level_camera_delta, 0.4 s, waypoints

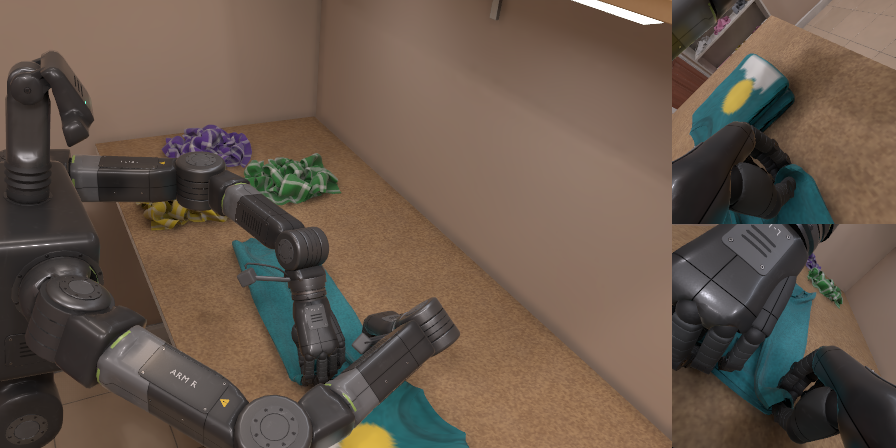R 120 827 890, -5 99 12, -37 -13 92, 2, tips 16 42 122, 21 59 125, 4 59 124, -12 56 122, -28 58 110. L 1 829 853, -2 100 6, -37 -7 93, 0, tips 16 -43 122, 21 -58 125, 4 -57 124, -13 -55 122, -27 -57 109. Base. Camera 844, 3 52 85, 100 -6 0

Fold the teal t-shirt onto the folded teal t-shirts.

R500493502497500499498t501508497i499492498m500498499r500499500l500500500 L500493502499500500500t501491497i499509497m500503499r500500500l500501500 B500500500
